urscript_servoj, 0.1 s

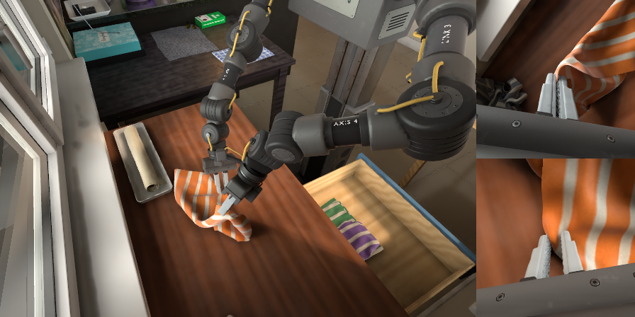R joints 52 -18 -104 14 -29 10 45, 567 106 817, 19 49 -85, 97 -21 10, 16. L joints 72 40 -100 91 -38 -36 63, 642 279 997, 57 -4 -82, -73 -47 -49, 2. Torso joints 939. Camera 783 602 1606, -32 -57 -76, -86 51 -1
servoj([0.9018, -0.3086, -1.8124, 0.2448, -0.5008, 0.1802, 0.7779]) # right
rq_move(218) # right
servoj([1.2589, 0.7043, -1.7525, 1.5808, -0.6623, -0.6298, 1.0972]) # left
rq_move(249) # left
set_torso([0.939])

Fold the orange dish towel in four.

servoj([0.8984, -0.3170, -1.8266, 0.2292, -0.4928, 0.1854, 0.7822]) # right
rq_move(229) # right
servoj([1.2592, 0.7024, -1.7522, 1.5755, -0.6633, -0.6252, 1.0962]) # left
rq_move(255) # left
